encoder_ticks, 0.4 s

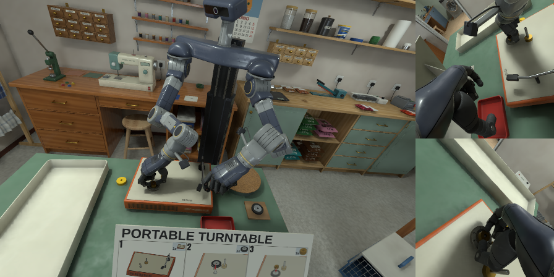R joints -11 55 -42 60 -4 -104 87, 592 -33 64, 1 -1 -100, 66 -75 1, 8, tips 18 30 106, 18 62 108, 7 43 71, -9 40 63, -21 39 57. L joints 40 58 -46 80 65 -87 -30, 571 209 152, 0 -1 -100, -65 76 -1, 39, tips 15 -10 115, 15 -84 116, 6 -43 74, -10 -40 66, -21 -39 60. Torso joints 570. Base. Camera 1001 256 634, -80 -21 -56, -35 93 14
1922,2672,1567,2725,1997,863,3034,8,18,30,106,18,62,108,7,43,71,-9,40,63,-21,39,57,2506,2713,1522,2955,2792,1055,1703,39,15,-10,115,15,-84,116,6,-43,74,-10,-40,66,-21,-39,60,570,0,0,2048

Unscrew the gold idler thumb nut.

2055,2611,1500,2887,2075,1012,2748,0,18,34,105,19,56,106,7,43,66,-9,40,59,-20,40,54,2506,2714,1522,2954,2793,1054,1703,39,15,-9,115,15,-84,116,6,-44,74,-10,-40,66,-21,-39,60,569,0,0,2048
